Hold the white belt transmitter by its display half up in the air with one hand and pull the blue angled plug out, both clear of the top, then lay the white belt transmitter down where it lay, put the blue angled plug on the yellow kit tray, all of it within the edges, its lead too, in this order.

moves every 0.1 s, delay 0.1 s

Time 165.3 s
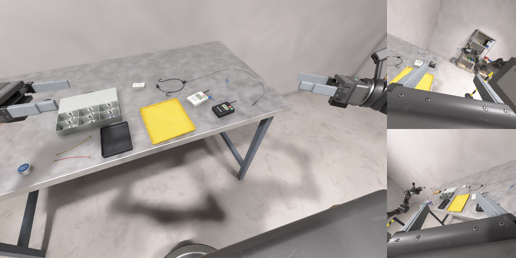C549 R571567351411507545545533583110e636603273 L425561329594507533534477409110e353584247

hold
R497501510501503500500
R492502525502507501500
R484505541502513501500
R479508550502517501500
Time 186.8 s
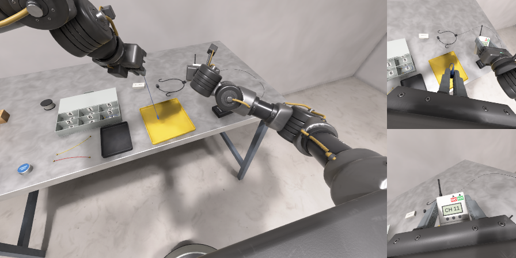C549 R506594409498539592599511497061e579595334 L460570365516576562598497478008e394519295

R504518507490519503500
R504519507490519503500
R504520506490519503500
R504520506489519504500
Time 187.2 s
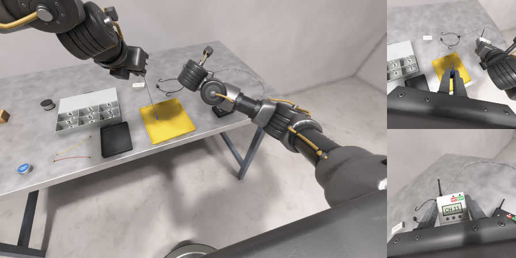C549 R508601412519551584595514470061e568594336 L460570365512576564598501480008e397517295

R503521504489518504500
R503522503489518504500
R502523503489518504500
R502523503488518504500
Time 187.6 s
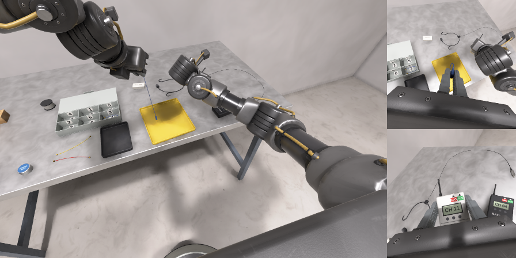C549 R510609414535564569583512446061e555594337 L460570365512576564598501480008e397517295

R501525502488517504500
R501525501488517503500
R500527500488516503500
R499529500489514503500
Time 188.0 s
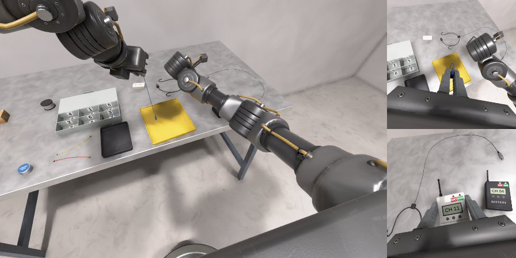C549 R510619415545575548568505427061e542592336 L460570365512576564598501480008e397517295

R499531501492510503500
R499528501496505502500
R500524501
R499516501
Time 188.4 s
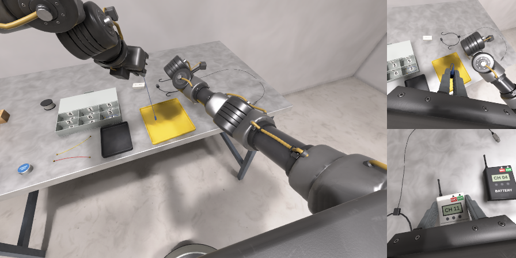C549 R510631416548581534559500419061e530587334 L460570365512576564598501480008e397517295

R500511502500500500527
R499505501
hold
hold
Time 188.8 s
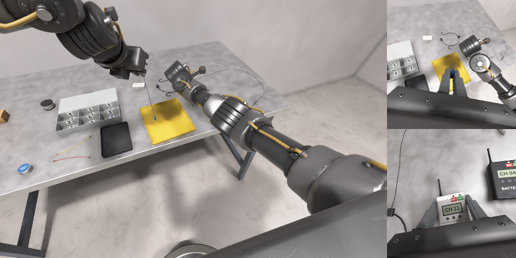C549 R510635416548581534559500419071e527587333 L460570365512576564598501480008e397517295

hold
R501500500
hold
hold
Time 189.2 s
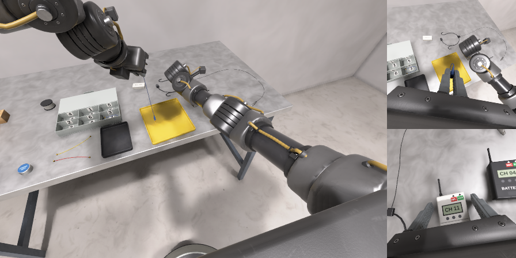C549 R510635416548581534559500419088e527587333 L460570365512576564598501480008e397517295

R500492499 L508509504
R499483498 L515519508
R501471498501498500500 L509530510e508517510
R504464498502496499500 L495535512499500500500e495522505
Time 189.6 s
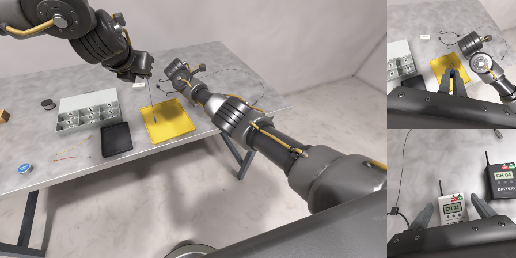C549 R510631416548581535559500419088e528587334 L464575367513576564598500480008e400519298

R508459498503491498500 L481538515e486526502
R509459497504486497500 L476537519
R514463497505483496500 L478536525500500499500
R518468497506482495500 L486536530499500500500
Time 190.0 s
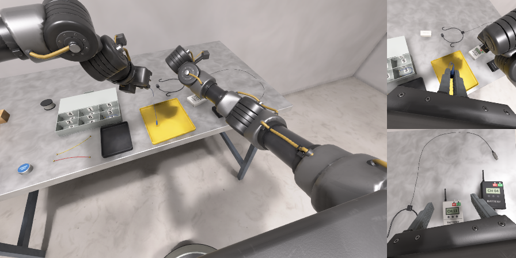C549 R513616415544578545569502428088e539589336 L457589374513577563598500480008e397528299

R521474498506482496500 L496535533
R522476498506482496500e542510499 L504535533
R524479497506483496500 L512535530500500500500
R525480496506483495500 L519535526
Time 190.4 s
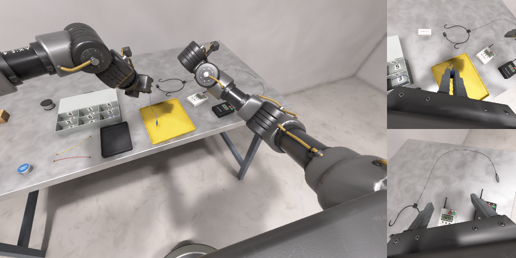C549 R520605414536571560585503447088e555594336 L455603386513578562598500480008e400538302

R529484494506483496500 L527536519499500500500
R532487494506483496500 L532535512
R533491492505484497500 L534534503
R531493492505487497500 L532533495500500500500
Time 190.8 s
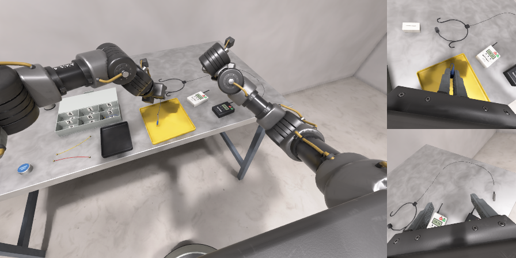C549 R531599412524564573595502468088e571600332 L465617393513579561598500480008e412548307

R520496494503492498500 L527530487
L520527483
L514523482499500500500
L509519484
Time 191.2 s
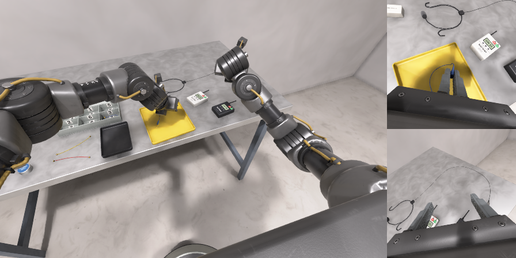C549 R538598410518562577597501477088e578607327 L475628388513579561598500480008e419556309

L505514487
L503509491
L501504495
hold
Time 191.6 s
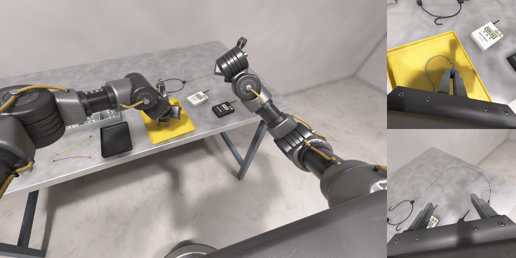C549 R538598410518562577597500477088e578606327 L477633384512579560598500480008e419559308

hold
hold
hold
hold
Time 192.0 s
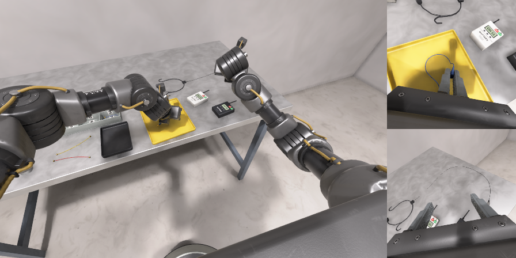C549 R538598410518562577597500477088e578606327 L477633383512579560598500480008e419560308

hold
hold
hold
hold
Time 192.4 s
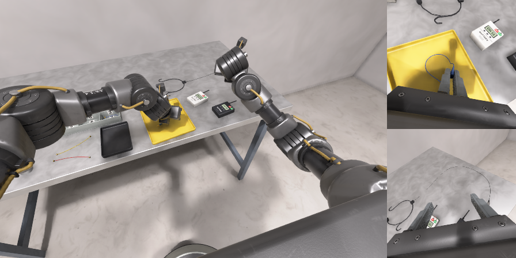C549 R538598410518562577597500477088e578606327 L477633383512579560598500480008e419560308

hold
hold
hold
hold
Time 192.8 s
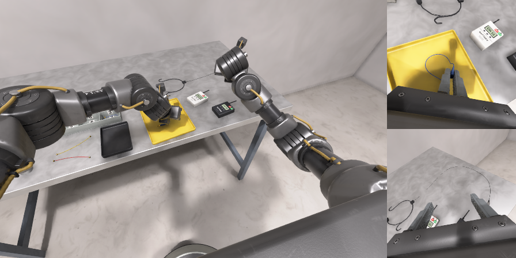C549 R538598410518562577597500477088e578606327 L477633383512579560598500480008e419560308

hold
hold
hold
L500500500500500500538
hold
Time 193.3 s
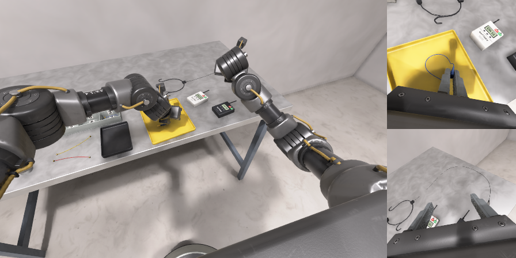C549 R538598410518562577597500477088e578606327 L477633383512579560598500480008e419560308

hold
hold
hold
hold
